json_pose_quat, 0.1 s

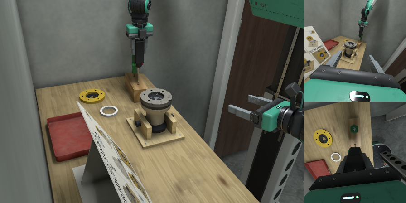R 226 -571 242, -2 -3 -100, -96 28 1, 44. L 301 27 292, 0 -99 -17, -100 0 0, 85. Base. Camera 954 380 710, -56 -65 -52, -77 63 4
{"right": {"position": [0.226, -0.571, 0.242], "rotation": [0.017, 0.600, -0.800, 0.006], "gripper": 0.044}, "left": {"position": [0.301, 0.027, 0.292], "rotation": [0.458, 0.540, -0.541, 0.454], "gripper": 0.085}, "base": [0.000, 0.000, 0.000]}

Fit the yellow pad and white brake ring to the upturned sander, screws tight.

{"right": {"position": [0.225, -0.572, 0.222], "rotation": [0.018, 0.600, -0.800, 0.006], "gripper": 0.035}, "base": [0.000, 0.000, -0.001]}
